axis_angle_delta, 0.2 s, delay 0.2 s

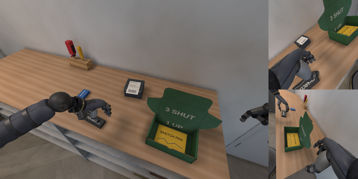R 384 -342 253, -10 14 -98, 82 58 0, 48, tips 15 4 124, 15 89 126, 6 44 74, -10 40 66, -21 39 60. L 421 219 102, -6 -20 -98, -87 49 -4, 37, tips 15 -20 125, 21 -72 126, 4 -72 126, -13 -73 122, -28 -75 110. Base. Camera 130 15 618, 70 13 -71, 18 -98 0

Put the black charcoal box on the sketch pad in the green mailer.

right position: 0.0 0.0 0.0; gripper: 4.7; thumb: 0.0 0.0 0.0; middle: 0.0 0.0 0.0; ring: 0.0 0.0 -0.1; little: 0.0 0.0 0.0
left position: 0.9 2.9 -0.7; rotation: 0.00 0.00 1.00 3.7; gripper: 8.4; thumb: 0.0 2.3 0.0; index: 0.0 -2.4 0.0; middle: 0.0 -2.4 -0.1; ring: 0.0 -2.4 -0.1; little: 0.0 -2.0 -0.3
base: 0.0 0.0 0.0
